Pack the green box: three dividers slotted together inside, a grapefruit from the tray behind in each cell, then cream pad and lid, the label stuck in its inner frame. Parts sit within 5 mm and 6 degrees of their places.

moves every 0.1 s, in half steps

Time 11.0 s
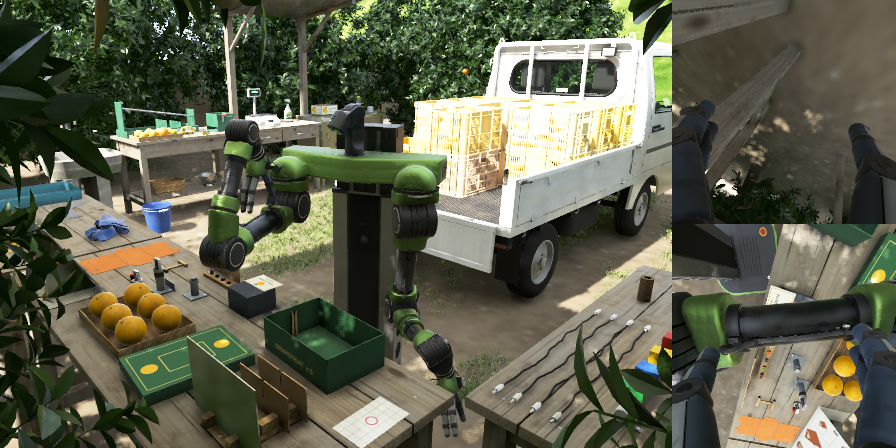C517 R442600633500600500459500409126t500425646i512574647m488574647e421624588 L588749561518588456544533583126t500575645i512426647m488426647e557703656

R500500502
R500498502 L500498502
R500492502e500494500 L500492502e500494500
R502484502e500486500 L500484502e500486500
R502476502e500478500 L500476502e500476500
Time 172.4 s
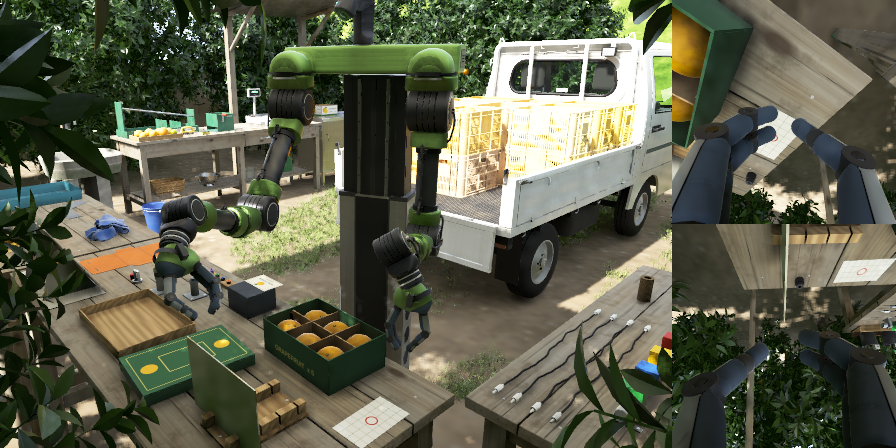C517 R434616482553568449569501573030t500476645i512523646m488523647e445601602 L542660522483597486592511463014t500516645i512485647m488485647e567625615

R500552502e498552498 L500552502e498554496
R502550504e498552498 L500550502e498554496
R502548504e498552498 L500548502e498554496
R502540504e498550496 L500540502e498554494
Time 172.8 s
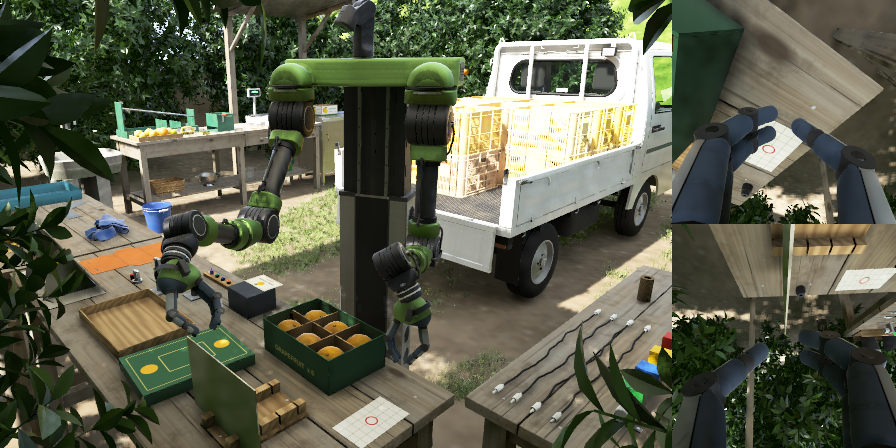C517 R434625483553568449569501573030t500476645i512523646m488523647e445610602 L541669522483597486592511463014t500516645i512485647m488485647e567635615

R500526502e498534494 L500526502e498540494
hold
hold
hold
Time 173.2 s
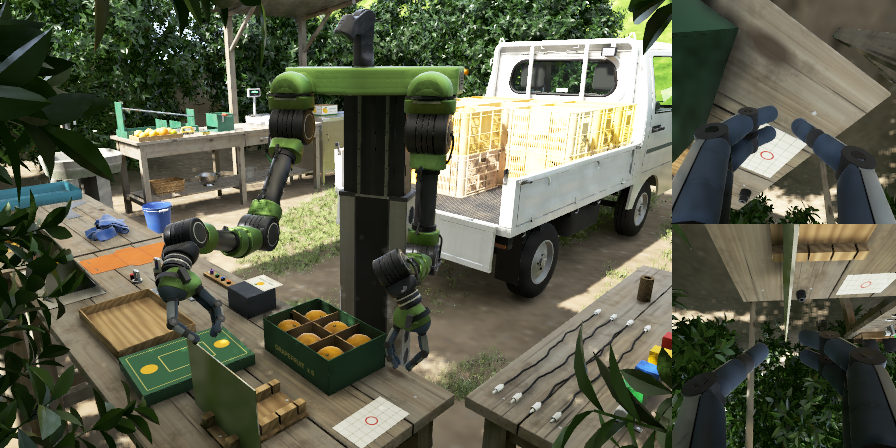C517 R434628482553568449569501573030t500476645i512523646m488523647e445614602 L541672522483597485592511463014t500516645i512485647m488485647e567640614

R500504504
R498524512506500498500
R494548520512500496500
R500560516516500494500
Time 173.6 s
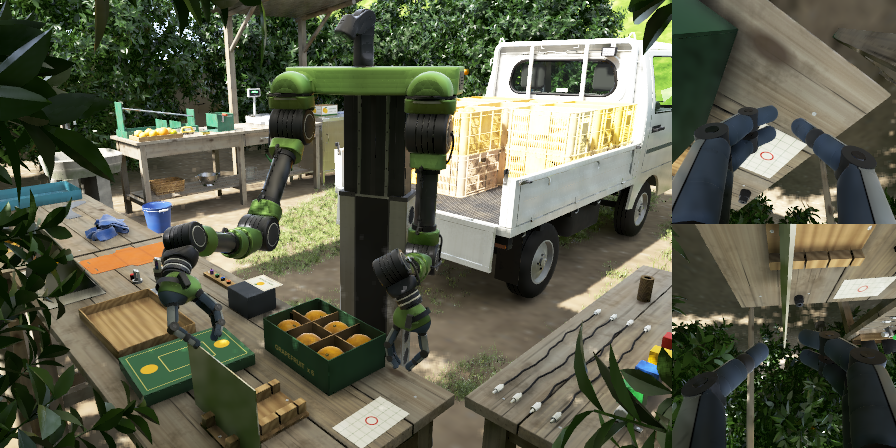C517 R433631484553569451569499573030t500476645i512523646m488523647e445615603 L541672522483597486592511463014t500516645i512485647m488485647e567639614

R506560508514500496500
R510540502
hold
hold
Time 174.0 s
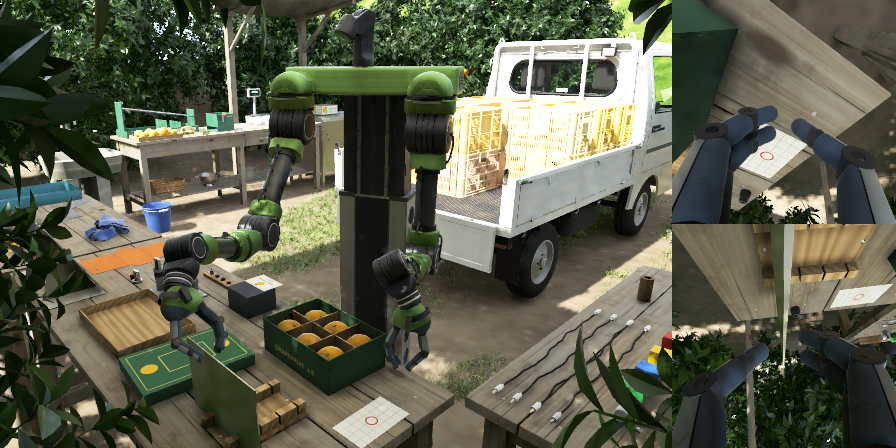C517 R434639484555571455568493573030t500476645i512523646m488523647e445615602 L541673522483597486592511463014t500516645i512485647m488485647e567639614

hold
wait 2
R500498502500500498500
hold
hold
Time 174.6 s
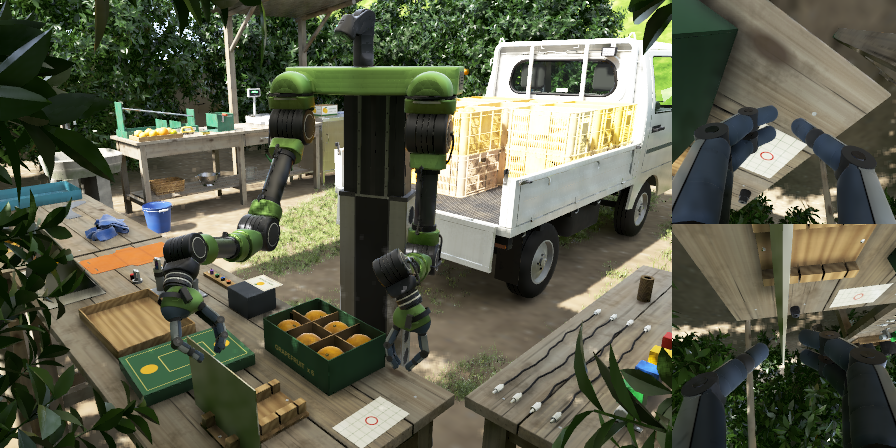C517 R434639485555570455568493573030t500476645i512523646m488523647e445615602 L541673522483597486592511463014t500516645i512485647m488485647e567639614

R500498502
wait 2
R508512492498500502500t500504500i500496500m500494499
R518524482498500504500
R524534478496500506500t500505500m500494499
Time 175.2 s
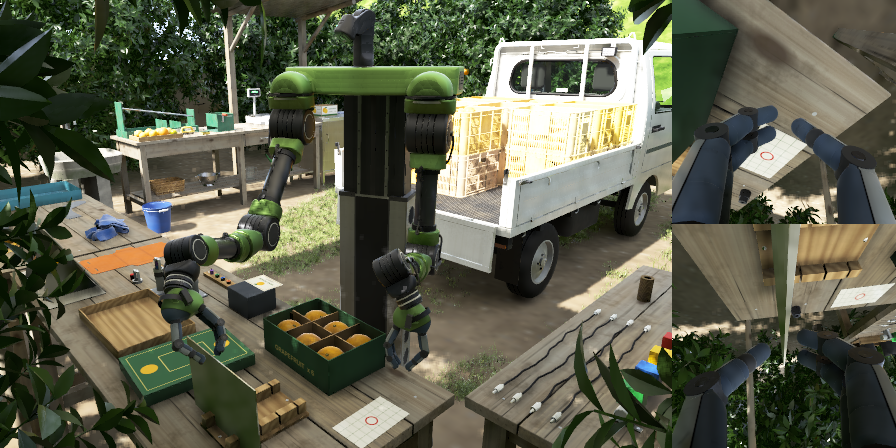C517 R435641483555570455568493573024t500479645i512520646m488519646e445614602 L541672522483597486592511463014t500516645i512485647m488485647e567639614

R522530480t500505500i500496500m500495500
R516520488t500504500m500496500
Rt500505500i500496500m500496500
Rt500505500i500496500m500496500
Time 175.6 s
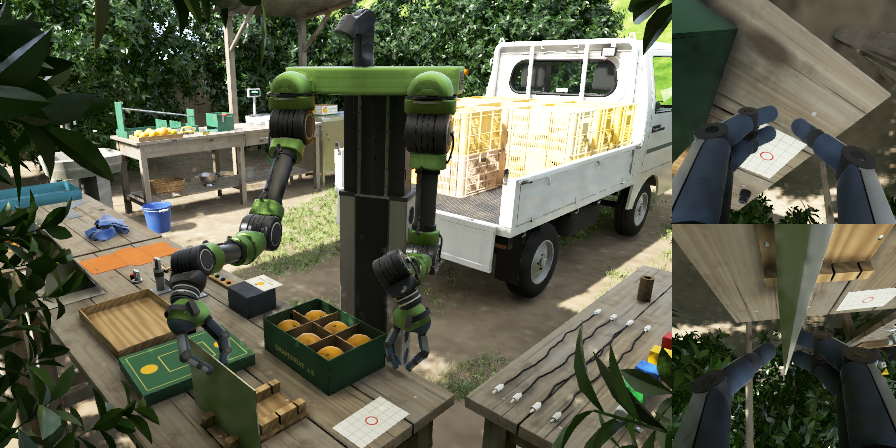C517 R438645480553571454569496573014t500484645i512516646m488514646e447614601 L541673522483597486592511463014t500516645i512485647m488485647e567639614

R500500502500502500500t500505500m500496500
Rt500505500i500496500m500496500
Rt500505500i500496500m500496500
Rt500505500i500496500m500496500
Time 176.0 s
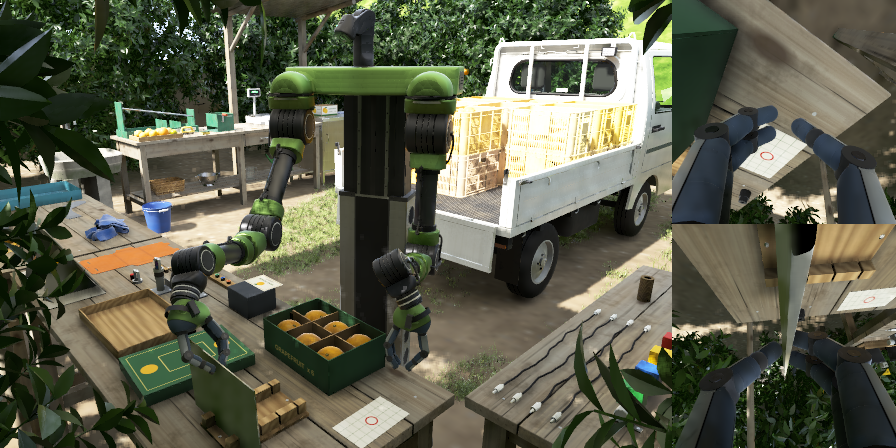C517 R438645480553571454569496572003t500490645i512512646m488510646e447614601 L541673522483597486592511463014t500516645i512485647m488485647e567639614

R502494504t500505500i500496500m500496500
R500474504t500499500i500496500m500501500
R500452502t500503499i500499500m500497499
R500432502t500510495i500495497m500492496
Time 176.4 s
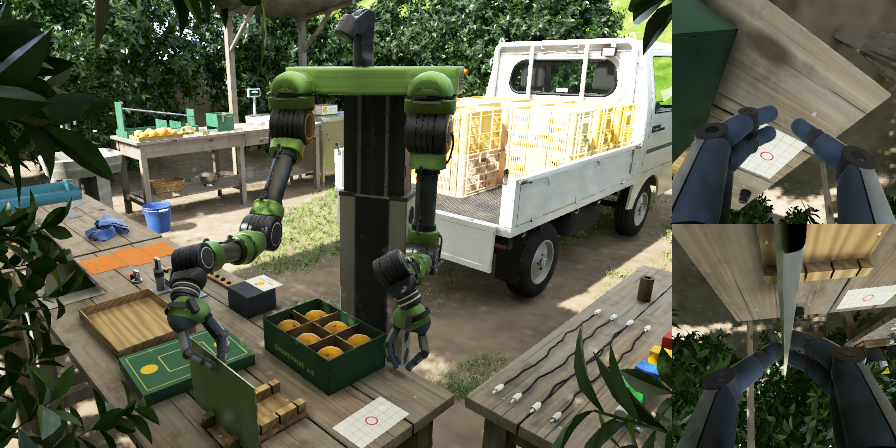C517 R438642480553571454569495572001t500491646i512509647m488509647e447614601 L541673522483597486592511463014t500516645i512485647m488485647e567639614

R502422504t500516492i500490495m500488495
R510422518508500490500t500517491i500488494m500487494
R518428536518500478500
R534444568532500464500t500515492
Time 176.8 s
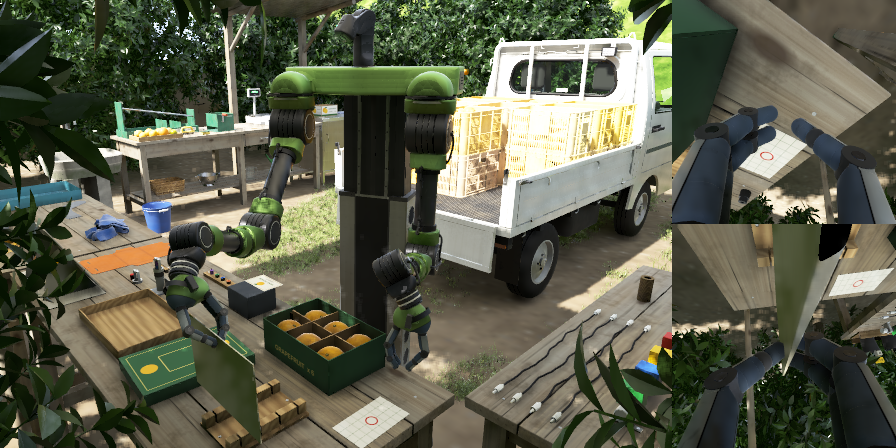C517 R439630482556570456569490572000t500494645i512509646m488508646e446612599 L541673522483597486592511463014t500516645i512485647m488485647e567639614

R550464598542500452500m500487494
R564486622548500446500
R573502634550500442500
R575516640552500442500
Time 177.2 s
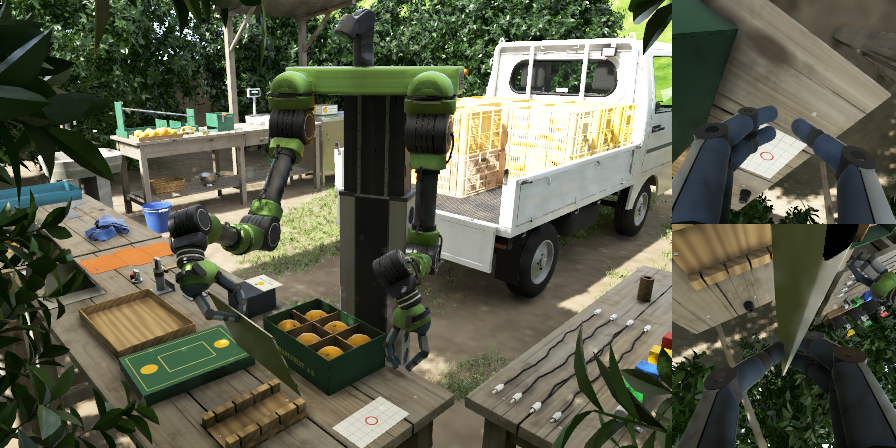C517 R449626500574561471562455564000t500494645i512509646m488508646e446616603 L541673522483597486592511463014t500516645i512485647m488485647e567639614

R575528642552500440500
R575540642552500442500
R575550638550500442500
R569562628548498444500
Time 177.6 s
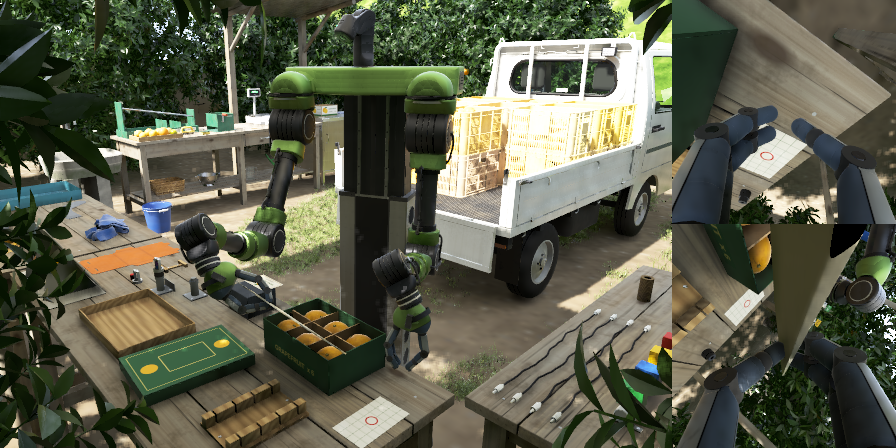C517 R461631523591539485542421545000t500494644i512509646m488508646e448625615 L541673522483597486592511463014t500516645i512485647m488485647e567639614

R560570612544498448500
R544570582536500458500
R528562552526500470500
R514540526
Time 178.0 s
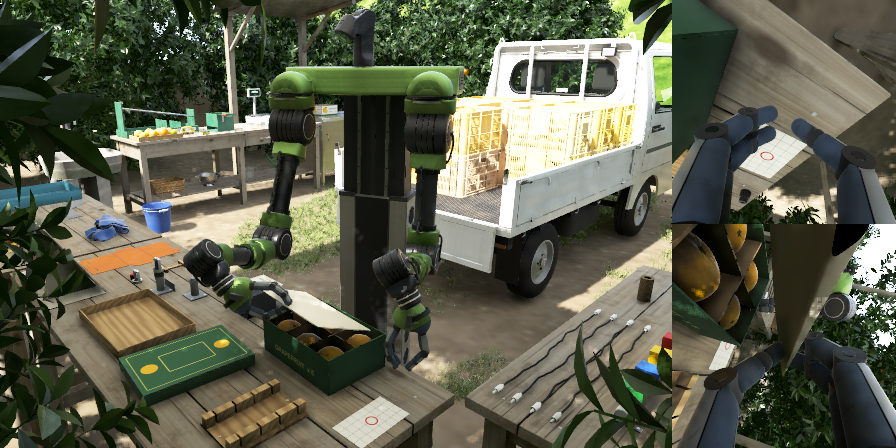C517 R470642538598518491519405526000t500494644i512509646m488508646e452631626 L541672523483597486592511463014t500516645i512485647m488485647e566639614

hold
R502506504
hold
hold
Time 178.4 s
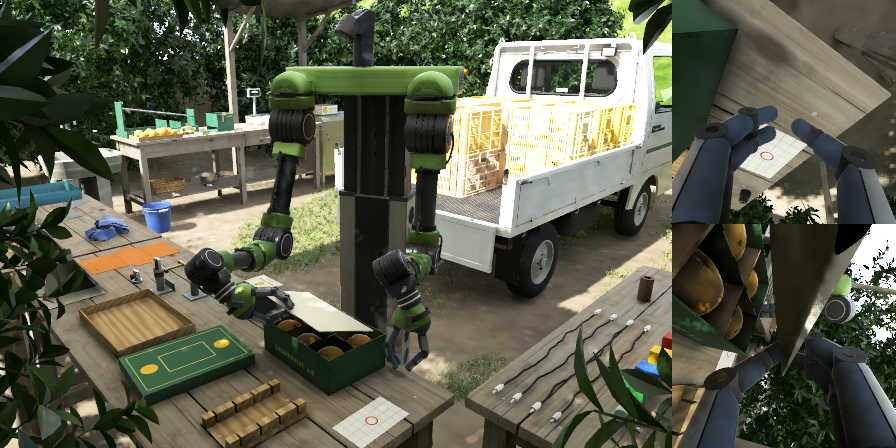C517 R470644539599515492516404524000t500494644i512509646m488508646e452631627 L541673522483597486592511463014t500516645i512485647m488485647e566639614

hold
R496510504498500498500
R494522504496500496500
R492532506
R492534506496500498500
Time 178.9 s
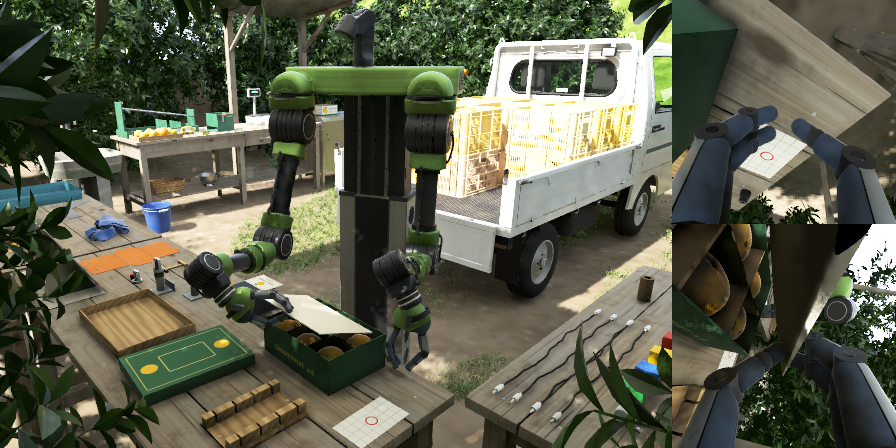C517 R470647540599514492515404525000t500494644i512509646m488508646e452632628 L541673522483597486592511463014t500516645i512485647m488485647e566639614

R496532504
R498532504
R500536502
R500544502
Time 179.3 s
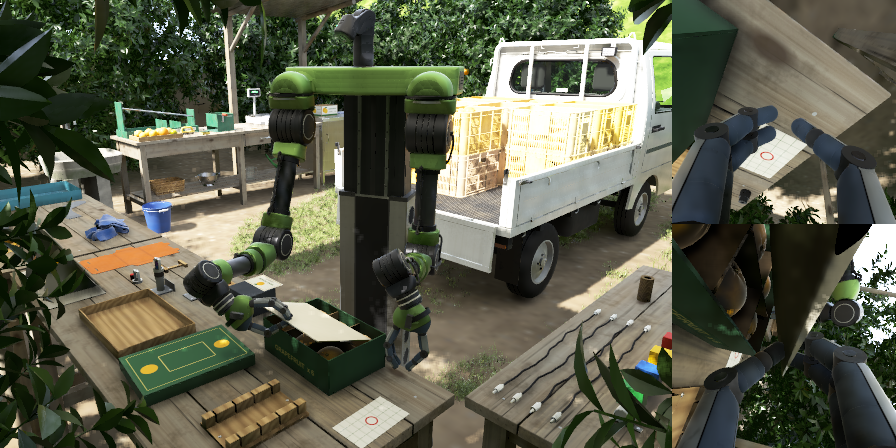C517 R469653540599513492515405526000t500494644i512509646m488508646e452632628 L541673522483597486592511463014t500516645i512485647m488485647e566639614

R500552502
R502554502t500514493i500488495m500487494
R502550502
R502540502
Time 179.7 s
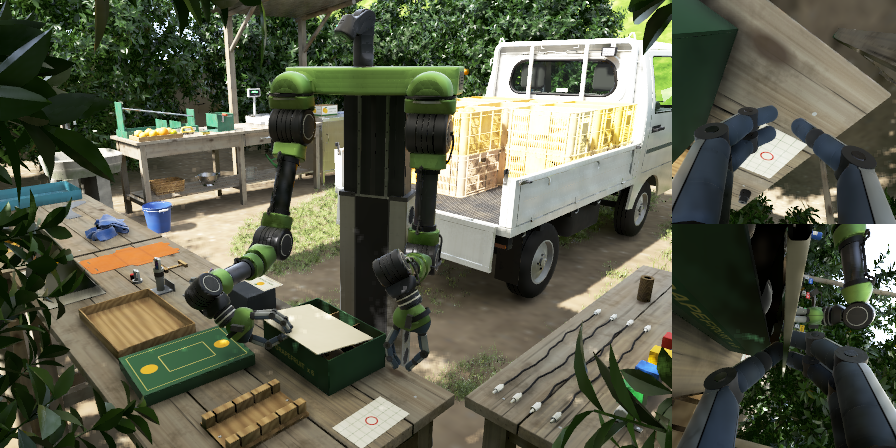C517 R469662540599513492514404526000t500494645i512510646m488507646e452632628 L541673522483597486592511463014t500516645i512485647m488485647e566639614

R500524502498500502500
Ri500486494m500490496
hold
hold
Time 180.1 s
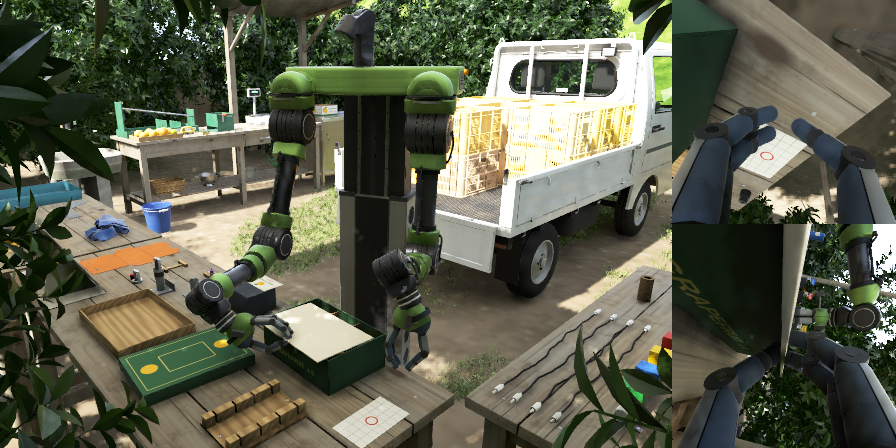C517 R469665540599513492515405526000t500493645i512511646m488506646e451632628 L541673522483597486592511463014t500516645i512485647m488485647e566639614

hold
R502500502500500500500t500508497i500492497m500495498
Rt500501500i500499500m500499500
Rt500499500i500501500m500502500
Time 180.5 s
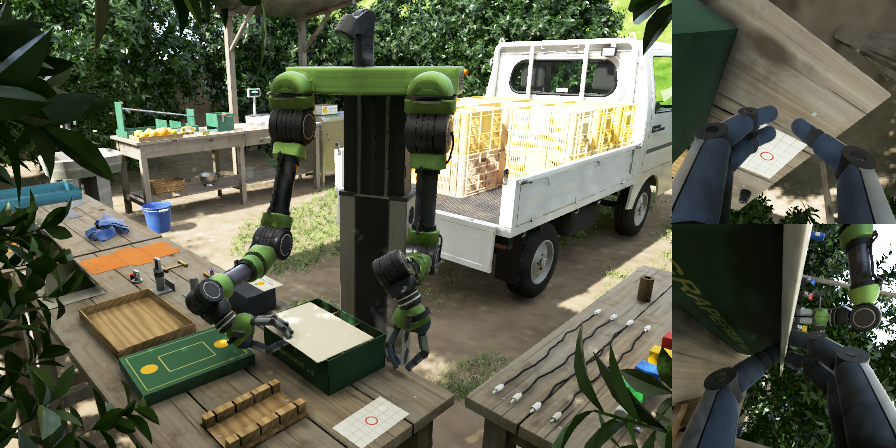C517 R469665540599513492515405526000t500492646i512512646m488506646e451632628 L541673522483597486592511463014t500516645i512485647m488485647e567639614

Rt500498499i500503500m500503500
Rt500497499i500504500m500504500
Rt500491500i500508500m500509500
Rt500483500i500515500m500516500
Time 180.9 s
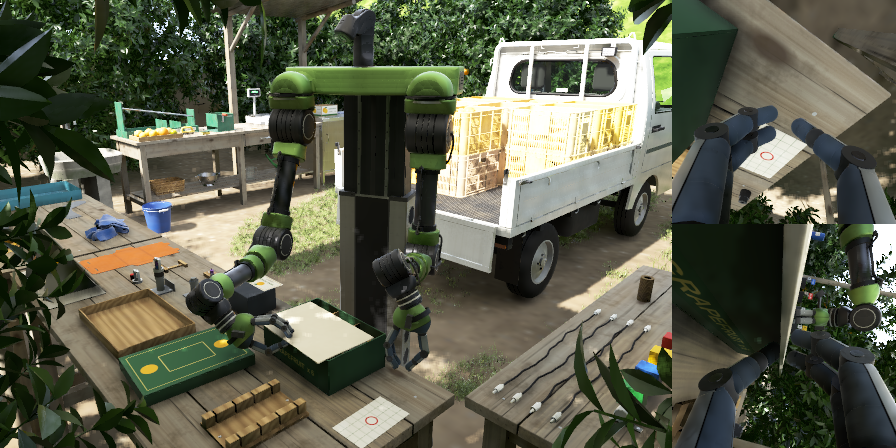C517 R469665540599513492515405526006t500489645i512515647m488510646e452632628 L541673522483597486592511463014t500516645i512485647m488485647e566639614

Ri500511500m500515500
Ri500505500
hold
hold
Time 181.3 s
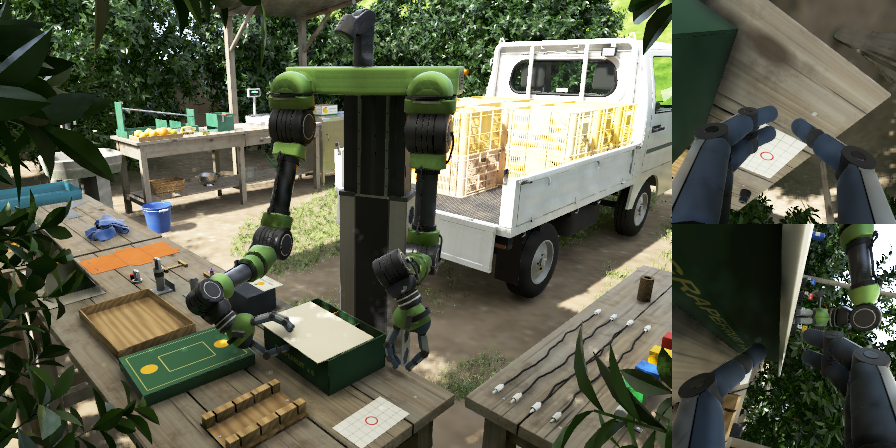C517 R469665540599513492515405526035t500473645i512526647m488526646e452632628 L541673522483597486592511463014t500516645i512485647m488485647e566639614

hold
R494498494496500502500
R484498480492500508500
R474498464488500514500
R470498456486500518500
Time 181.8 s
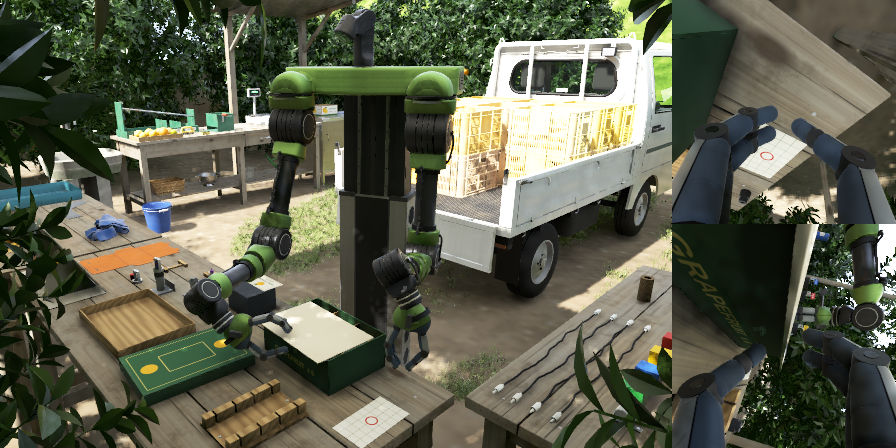C517 R467665537598516491518406529036t500473645i512526647m488526646e450631626 L541672522483597486592511463014t500516645i512485647m488485647e566639614

R470502456486500518500
R476512466488500514500
R488516480490500510500
R504514498
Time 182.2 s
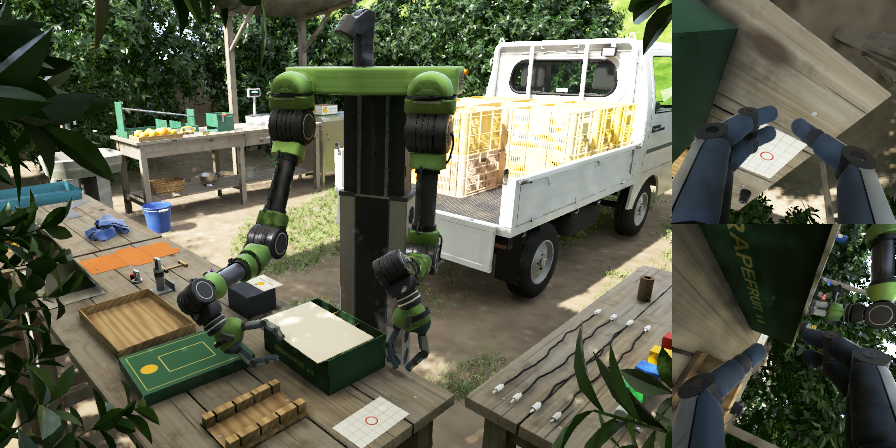C517 R462667531597524490526410536036t500473645i512526647m488526646e448628621 L541673522483597486592511463014t500516645i512485647m488485647e567639614

R516508512
R522504520
R522500522
R524500522
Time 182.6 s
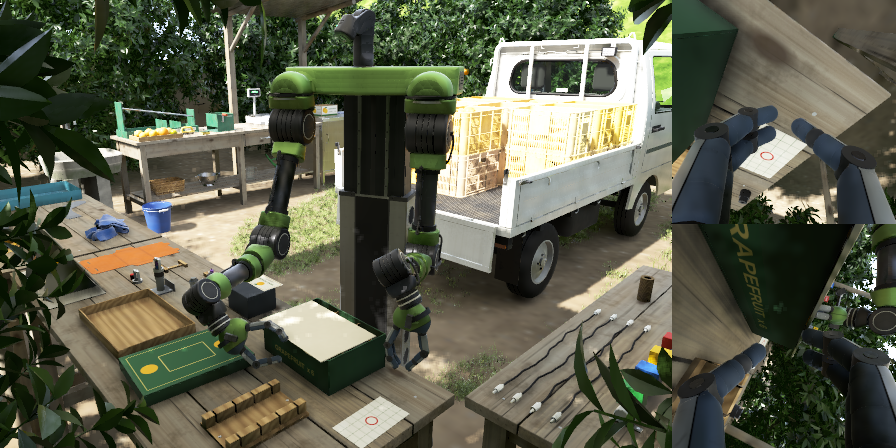C517 R465668533596525490527411537036t500473645i512526647m488526646e450630624 L541672522483597486592511463014t500516645i512485647m488485647e567639614

R524498520
R524500520
R518498518
hold
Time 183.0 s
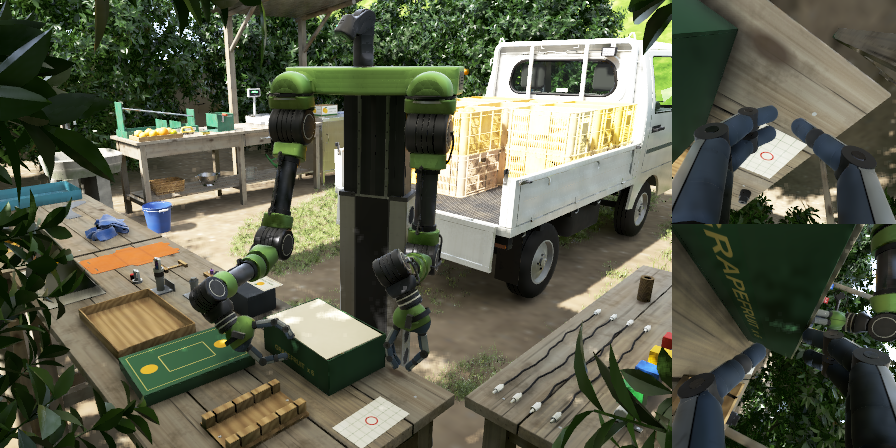C517 R469668536596525490527411537036t500473645i512526647m488526646e453632628 L541673522483597486592511463014t500516645i512485647m488485647e566639614

hold
R502498502
hold
hold
L496494504502510504500
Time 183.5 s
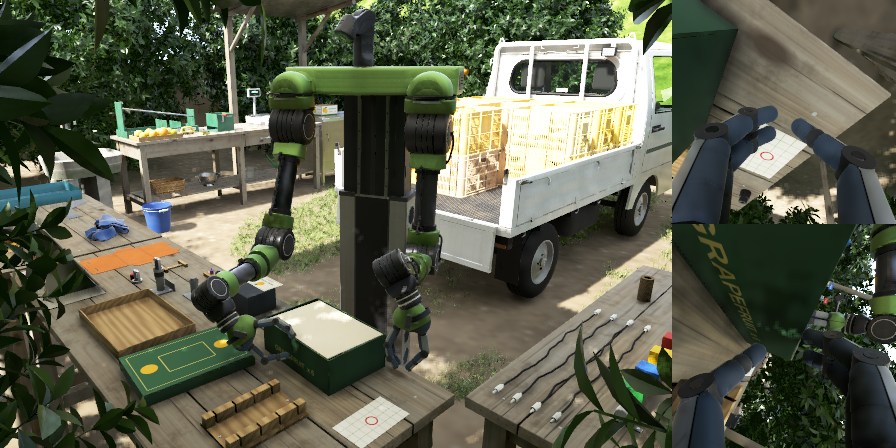C517 R469668536596525490527411537036t500473645i512526647m488526646e453632628 L541673522483597486592511463014t500516645i512485647m488485647e566639614

L492488508504522508500
L486484512506532514500
L484482514506536516500
L484482516506538516500
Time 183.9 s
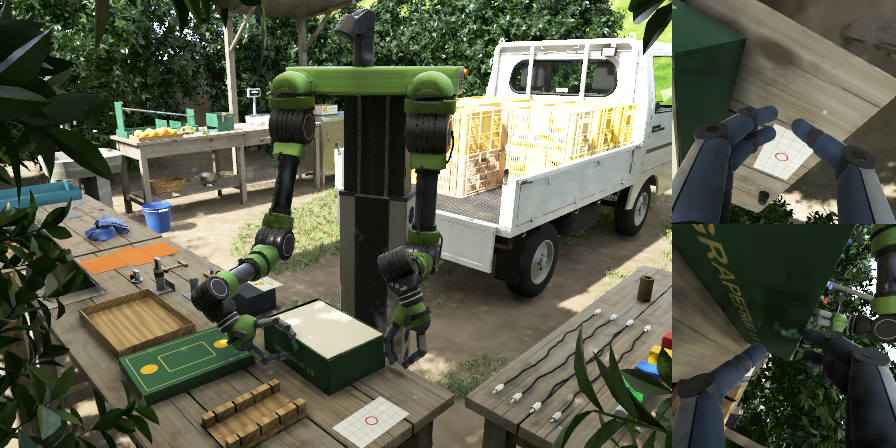C517 R469668536596525490527411537036t500473645i512526647m488526646e453632628 L539671524475596492585518450014t500516645i512485647m488485647e567639615

L484480516506538516500
L484480516508538516500
L482480514508538516500
L482482514508538516500
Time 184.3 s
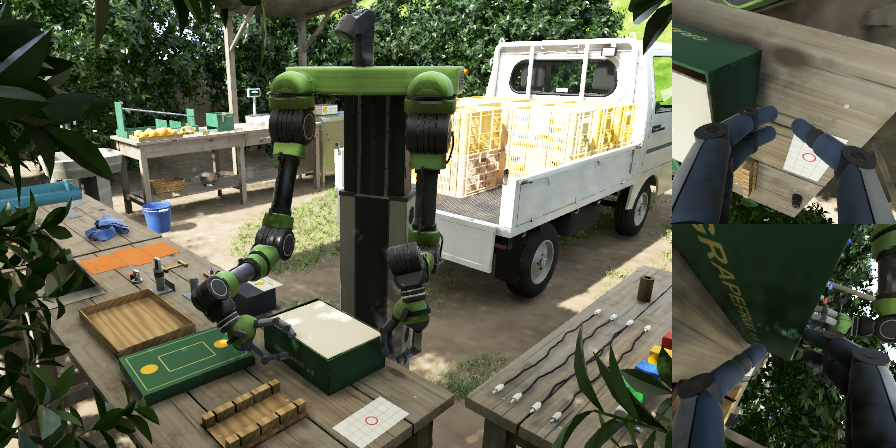C517 R469668536596525490527411537036t500473645i512526647m488526646e453632628 L536668527466594502570527434014t500516645i512485647m488485647e567639615

L482482514508538516500
L482482516508538516500
L482480516508538516500
L482480516508538516500
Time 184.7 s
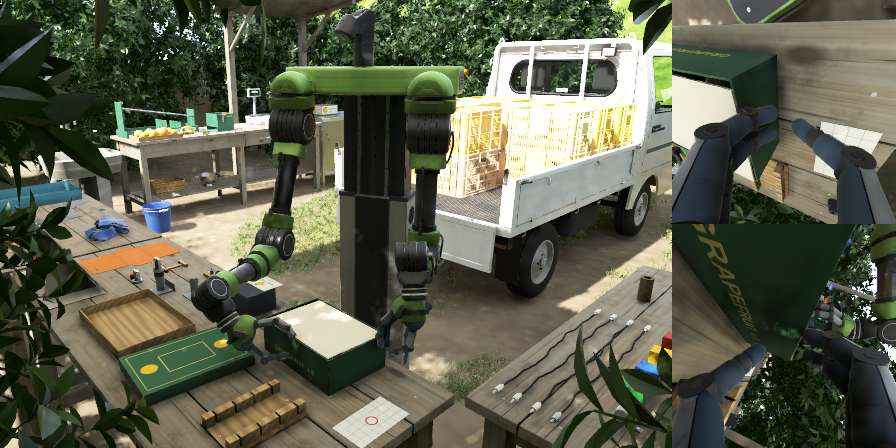C517 R469668536596525490527411537036t500473645i512526647m488526646e453632628 L533665529459590515551536422014t500516645i512485647m488485647e567639613

L482482516506536516500
L480490518506528512500
L480496522504518508500
L482500526
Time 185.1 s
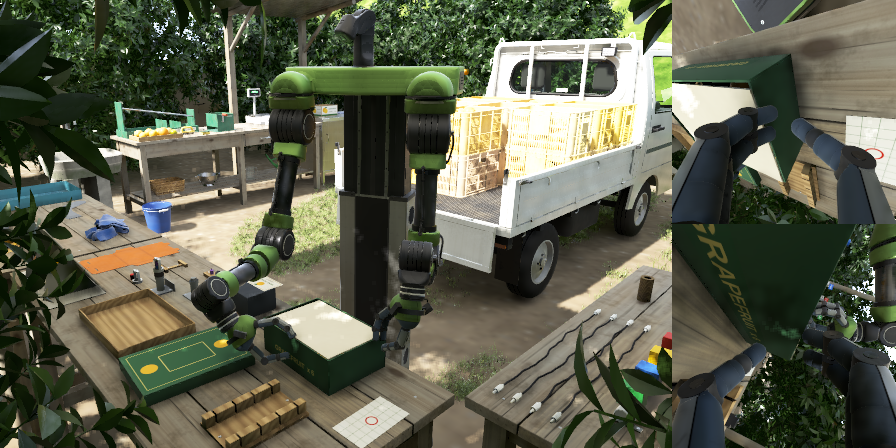C517 R469668536596525490527411537036t500473645i512526647m488526646e453632628 L530663532456586525534542416014t500516645i512485647m488485647e566639611

L486502526500504502500
L492502524
L494500520
hold
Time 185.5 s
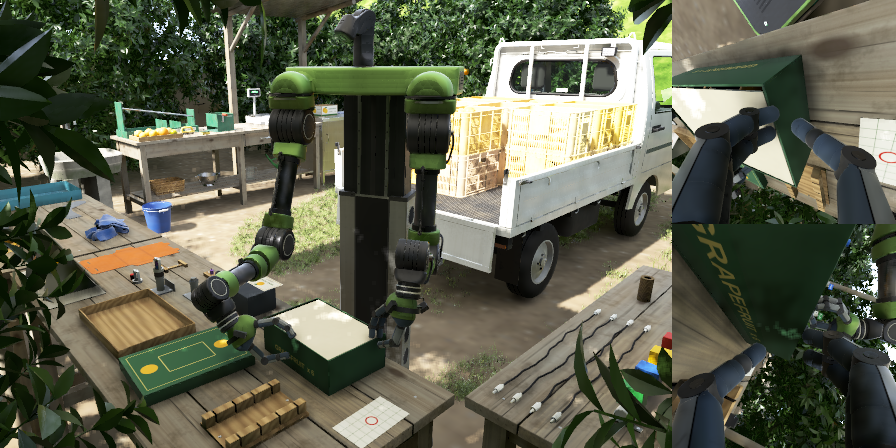C517 R469668536596525490527411537036t500473645i512526647m488526646e453632628 L528663535456586526532542415013t500516645i512488646m488485647e567639613

Li500497501
Li500495502
Li500494502
Li500493503
Li500492503
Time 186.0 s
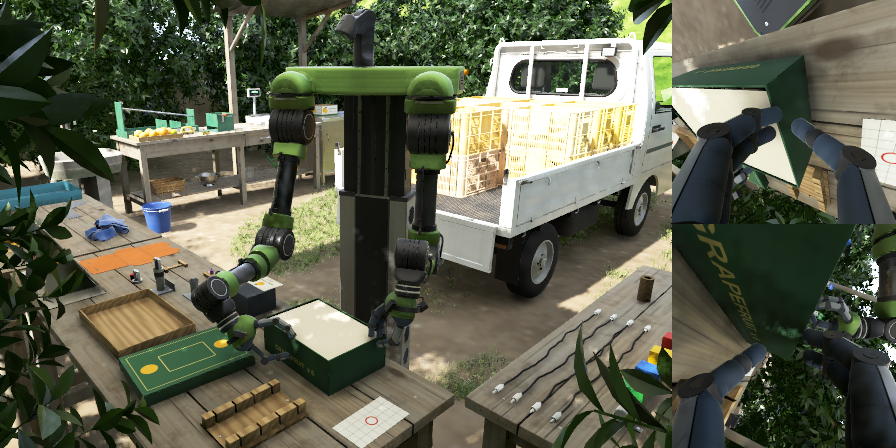C517 R469668536596525490527411537036t500473645i512526647m488526646e453632628 L527663536456586526532542415012t500516645i512489645m488485647e567639614

R496486504t500491501i500509500m500509501 L504488500t500508500i500481503m500491500
R488466504t500482501i500517500m500517501 L510468492t500517500i500471502m500483500
R480446506502506498500t500476500i500524500m500524500 L514442480504494506500t500523500i500464501m500476500
R474440506506514494500t500477500i500523500m500523500 L514422470508486516500t500519500i500477499m500481500
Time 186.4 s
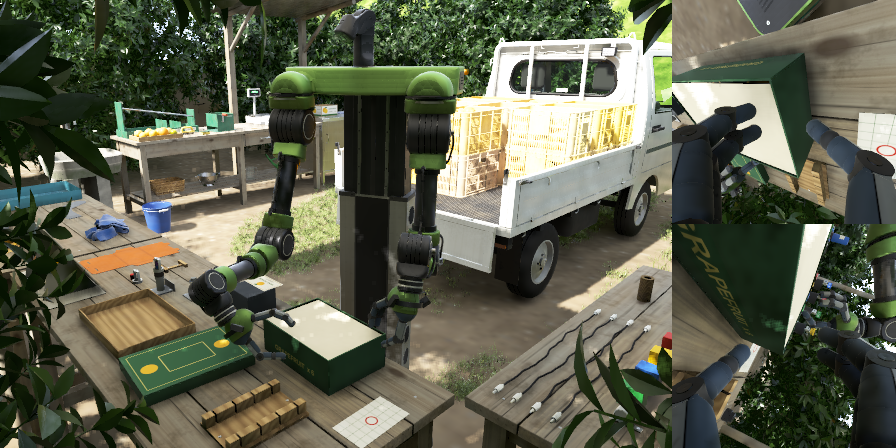C517 R467662537596524488527411536075t500453646i512545647m488545647e453632629 L529657534454585526533544416055t500535646i512460647m488467647e566639611

R468446510514530488500t500485499 L498414468514474528500i500492499
R460456516520544480500 L472420472522464540500i500501500
R454468522524556474500 L446432480530456546500
R446476526526562470500 L426448486538452548500
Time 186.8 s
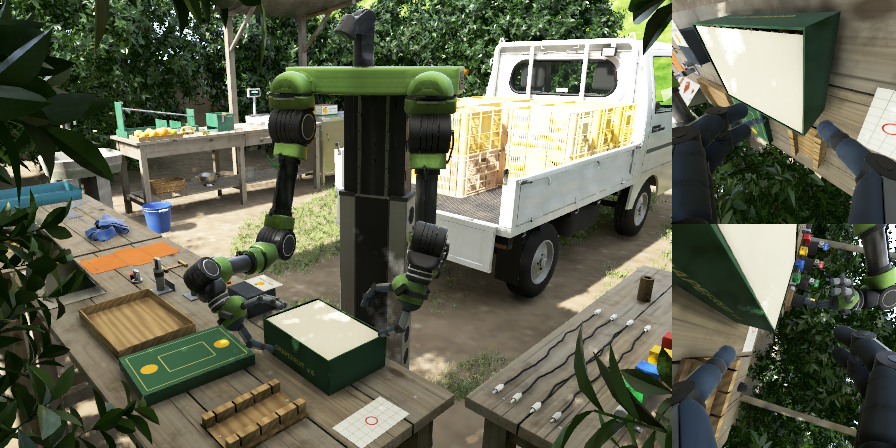C517 R461655538593517467524405519097t500442645i512556647m488556647e453634635 L523644529432569524537561430067t500542645i512457647m488459647e566638602

R444484526528564468500 L414462494542452544500
R442490526528564466500 L406474498546452542500i500501500
R442494526528564464500 L402482500550452538500
R442496526526564462500 L398490502552452536500
